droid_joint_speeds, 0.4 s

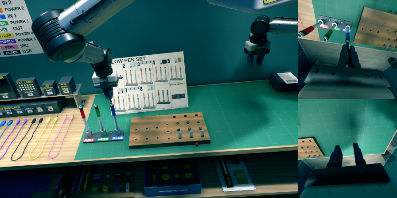R joints -25 32 -19 125 18 -89 55, 210 -260 249, 0 0 -100, -39 -92 0, 32. L joints 31 62 -71 96 58 -59 10, 383 407 240, 0 0 -100, -47 -88 0, 7. Torso joints 704. Base. Camera -465 608 770, 75 -34 -56, -47 -88 -9

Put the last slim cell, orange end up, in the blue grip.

[0.00, 0.00, 0.00, 0.00, 0.00, 0.00, 0.00, 0.66, -0.01, -0.04, -0.01, -0.06, -0.02, 0.03, -0.01, 0.95, 0.000, 0.000, 0.000, 0.000]
